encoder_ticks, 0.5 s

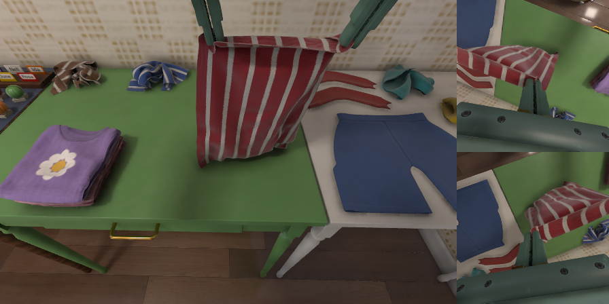R joints 142 42 -98 99 -97 108 -151, 508 -172 1127, 17 18 -97, 8 98 19, 2. L joints 140 19 -94 88 -94 103 -137, 505 20 1132, 18 -18 -97, -8 98 -19, 2. Torso joints 219. Base. Head 0 50. Camera 196 0 1248, 64 0 -77, 0 -100 0
3664,2528,929,3170,946,3279,327,2,3639,2263,975,3049,975,3222,494,2,219,0,0,2048,2048,2617

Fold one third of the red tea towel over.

3616,2509,914,3134,921,3232,321,0,3597,2251,953,3015,951,3183,477,0,219,0,0,2048,2049,2617
